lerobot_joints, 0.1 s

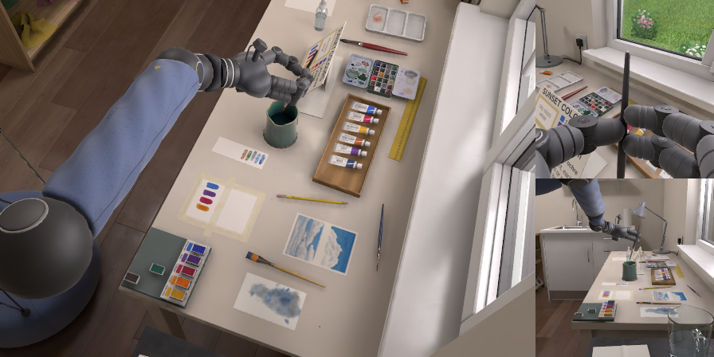R joints 104 20 -109 106 -29 -50 -137, 933 169 985, 86 38 -35, 40 -91 -1, 0, tips 0 -12 158, 15 8 161, -15 9 161. Torso joints 539. Base. Camera 864 -618 1823, 0 52 -85, 100 6 4
{"j1.pos": 104.2, "j2.pos": 20.1, "j3.pos": -109.1, "j4.pos": 106.2, "j5.pos": -28.7, "j6.pos": -49.6, "j7.pos": -136.7, "grip.pos": 0, "thumb_x.pos": 0.0, "thumb_y.pos": -12.0, "thumb_z.pos": 158.2, "index_x.pos": 15.2, "index_y.pos": 8.4, "index_z.pos": 160.9, "middle_x.pos": -15.2, "middle_y.pos": 9.3, "middle_z.pos": 161.1, "t1.pos": 539.4, "forward.pos": 0.0, "left.pos": 0.0, "turn_left.pos": 0.0}

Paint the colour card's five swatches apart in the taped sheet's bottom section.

{"j1.pos": 105.3, "j2.pos": 24.1, "j3.pos": -109.6, "j4.pos": 108.4, "j5.pos": -30.8, "j6.pos": -47.8, "j7.pos": -135.6, "grip.pos": 0, "thumb_x.pos": 0.0, "thumb_y.pos": 7.0, "thumb_z.pos": 141.1, "index_x.pos": 15.2, "index_y.pos": -3.8, "index_z.pos": 153.7, "middle_x.pos": -15.2, "middle_y.pos": -0.7, "middle_z.pos": 157.5, "t1.pos": 540.3, "forward.pos": 0.0, "left.pos": -0.1, "turn_left.pos": 0.0}
